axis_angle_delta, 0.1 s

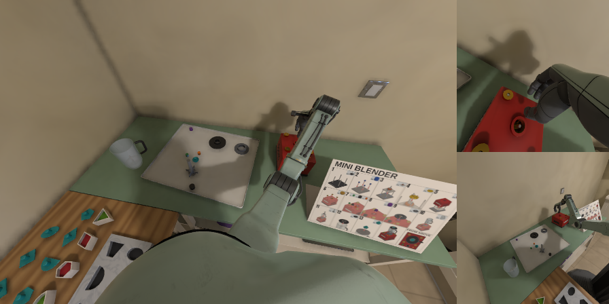R 454 -661 169, -1 0 -100, 69 -73 0, 31, tips 19 31 148, 31 81 150, 8 81 150, -14 48 80. Base. Head -29 49. Camera 98 -37 713, 57 -31 -76, -48 -88 0

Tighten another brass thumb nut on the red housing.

position: 0.9 1.1 0.0; rotation: 0.03 -0.02 1.00 15.5; gripper: 3.2; thumb: -0.1 0.0 0.1; index: 0.0 0.1 -0.1; middle: 0.1 0.0 0.0; ring: 0.0 0.0 0.0
base: 0.0 0.0 0.0
